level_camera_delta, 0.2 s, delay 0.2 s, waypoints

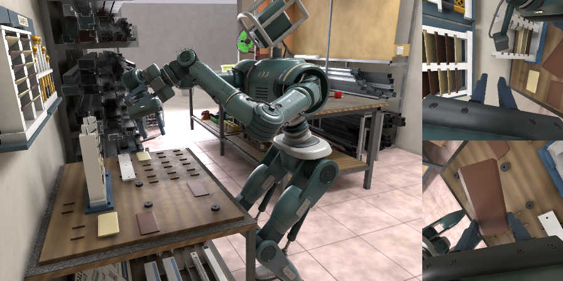R -215 304 1060, 28 95 -16, -96 28 1, 57. L -245 157 935, -85 51 -12, 51 86 2, 22. Base. Camera 532, -1 30 95, 100 3 0

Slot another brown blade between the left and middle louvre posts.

R499477513494519483488 L568575573491530509500 B500501500
